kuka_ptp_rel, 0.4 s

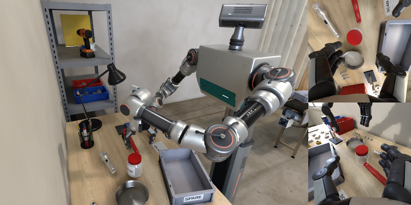R joints 3 42 -31 113 -115 20 -120, 494 -99 179, 64 71 -30, 74 -67 0, 102, tips 0 -61 145, 23 59 147, 0 59 147, -23 59 147. L joints 66 14 -64 78 -114 99 -145, 563 16 217, -1 -10 -99, -94 35 -2, 86, tips 0 53 145, 23 -51 147, 0 -51 147, -23 -51 147. Torso joints 885. Base. Camera 811 666 757, -39 -81 -43, -90 43 3

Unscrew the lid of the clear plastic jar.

R: PTP_REL {A1 -0.67, A2 1.95, A3 -5.37, A4 -3.20, A5 4.19, A6 -9.73, A7 -5.18}
L: PTP_REL {A1 0.97, A2 -6.74, A3 -3.84, A4 -9.77, A5 -3.93, A6 -1.06, A7 -5.94}
L: GRIP(85.9)
